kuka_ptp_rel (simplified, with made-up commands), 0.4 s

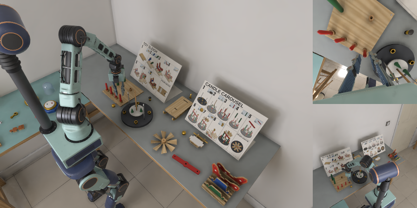R joints -39 29 -16 116 13 37 -32, 418 186 106, 0 0 -100, 72 -69 0, 32. Torso joints 390. Base. Camera -142 -784 1148, 47 50 -73, 73 -68 0

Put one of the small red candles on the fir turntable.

PTP_REL {A1 1.38, A2 3.57, A3 1.68, A4 0.40, A5 1.50, A6 -4.00, A7 -1.24}
